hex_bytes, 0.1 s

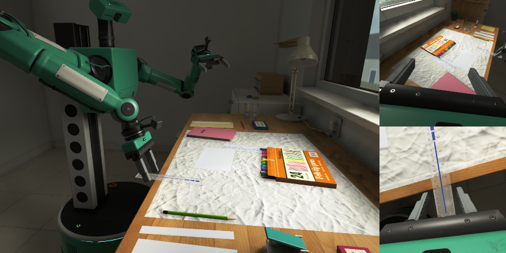R -122 349 708, 35 93 -10, -23 -1 -97, 56. L 129 53 1241, 35 36 -86, -94 15 -32, 110. Camera 1102, 0 27 96, 100 0 0

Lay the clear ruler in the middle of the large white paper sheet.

8008008007F58007FB7DF800800800800800800000
